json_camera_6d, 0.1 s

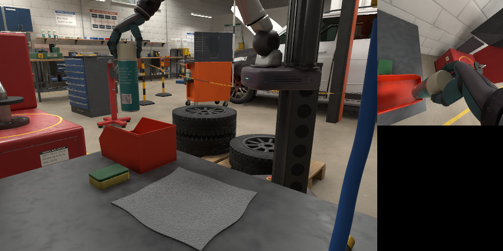R -208 -241 888, 0 96 26, -98 6 -19, 56, tips 15 11 124, 22 83 125, 4 82 125, -12 74 122, -28 76 109. Camera 346, 0 -97 -26
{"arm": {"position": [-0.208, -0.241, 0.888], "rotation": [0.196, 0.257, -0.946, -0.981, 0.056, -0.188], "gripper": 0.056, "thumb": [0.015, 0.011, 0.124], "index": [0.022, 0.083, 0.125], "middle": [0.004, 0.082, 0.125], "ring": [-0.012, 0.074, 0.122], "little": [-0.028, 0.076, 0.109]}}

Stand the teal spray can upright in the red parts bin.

{"arm": {"position": [-0.208, -0.220, 0.893], "rotation": [0.196, 0.257, -0.946, -0.981, 0.057, -0.188], "gripper": 0.041, "thumb": [0.018, 0.048, 0.115], "index": [0.021, 0.059, 0.121], "middle": [0.005, 0.069, 0.122], "ring": [-0.012, 0.074, 0.122], "little": [-0.027, 0.076, 0.109]}}
